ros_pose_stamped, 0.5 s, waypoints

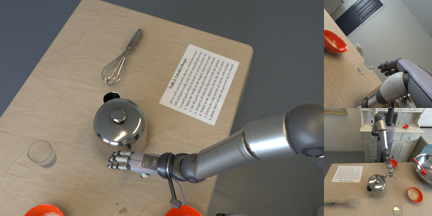R 589 -29 881, 49 8 -87, 85 15 50, 81, tips 13 -10 103, 18 89 104, 3 90 105, -11 90 102. Camera 442 161 1692, 14 -44 -89, -93 -37 3
pose: {position: {x: 0.5886, y: -0.0293, z: 0.8805}, orientation: {x: 0.623, y: 0.739, z: 0.197, w: 0.166}}
gripper: {position: 0.0806}
thumb: {thumb_x: 0.0125, thumb_y: -0.0103, thumb_z: 0.1033}
index: {index_x: 0.0178, index_y: 0.0890, index_z: 0.1043}
middle: {middle_x: 0.0033, middle_y: 0.0896, middle_z: 0.1053}
ring: {ring_x: -0.0105, ring_y: 0.0899, ring_z: 0.1022}

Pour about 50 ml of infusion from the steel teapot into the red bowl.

pose: {position: {x: 0.5571, y: -0.0479, z: 0.8188}, orientation: {x: 0.625, y: 0.736, z: 0.199, w: 0.167}}
